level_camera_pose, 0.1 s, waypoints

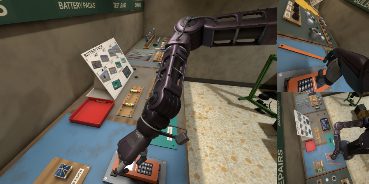R -21 377 195, -5 100 -3, -84 -6 -54, 14, tips 14 21 90, 14 58 91, 5 37 63, -9 34 56, -18 33 50. Base. Camera 1266, -1 54 84, 100 1 0
R495594299495600497416494446014t500500500i500500500m500500500r500500500l500500500 B500500500

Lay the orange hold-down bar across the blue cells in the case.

R490597285497600497430496428014i499500501l499499500
